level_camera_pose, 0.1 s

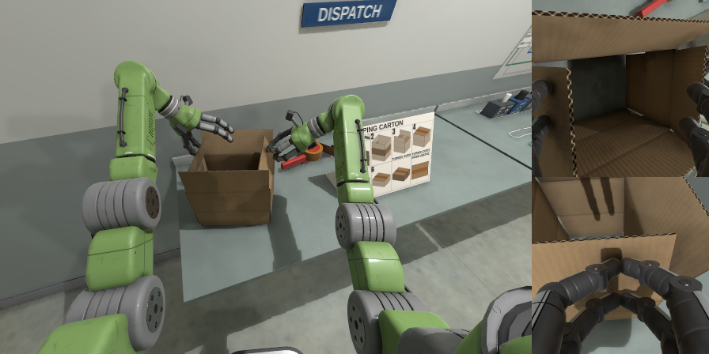R 25 448 551, -75 65 11, 15 0 99, 0, tips 18 -6 146, 18 7 146, -18 6 146, -18 -7 146. L -168 411 552, 53 83 17, 85 -52 -11, 122, tips 19 68 146, 18 -70 146, -18 -75 144, -18 68 147. Base. Camera 695, 0 72 70, 100 0 0
R506612388425565511515500599000t500500500i500500500m500500500r500500500 L458603388553583517585448489122t500500500i500500500m500500500r500500500 B500500500

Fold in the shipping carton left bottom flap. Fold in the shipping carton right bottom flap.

R500614387420558512515501599000t500517491i500474485m500475485r500525485 L464606388546587518589455490120i500502501m500509503
